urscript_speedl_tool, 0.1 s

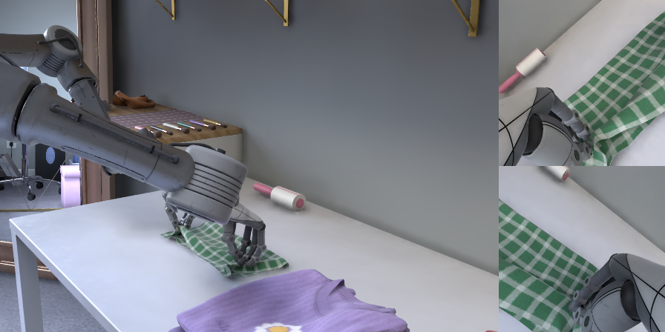R -25 565 1312, -11 99 -7, 81 13 57, 0, tips 19 52 130, 26 60 136, 6 53 132, -11 64 132. L -181 565 1514, -11 99 -6, -88 -12 -46, 0, tips 19 -50 131, 26 -63 137, 6 -52 131, -12 -63 132. Base. Camera 588, 0 26 97, 100 0 0

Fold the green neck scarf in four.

speedl(in_tool([-0.005, 0.001, -0.001, -0.04, -0.02, -0.12]), a=5) # right
rq_move(139) # right
set_thumb([-0.009, -0.071, -0.006]) # right
set_index([-0.027, 0.044, -0.011]) # right
set_middle([-0.002, 0.020, -0.019]) # right
set_ring([0.000, -0.025, -0.014]) # right
speedl(in_tool([-0.009, 0.007, -0.005, 0.04, -0.04, 0.15]), a=5) # left
rq_move(141) # left
set_thumb([-0.008, 0.047, -0.004]) # left
set_index([-0.018, -0.052, -0.003]) # left
set_middle([0.000, 0.000, 0.000]) # left
set_ring([0.000, 0.018, -0.004]) # left
set_base([0.000, 0.000, 0.00])
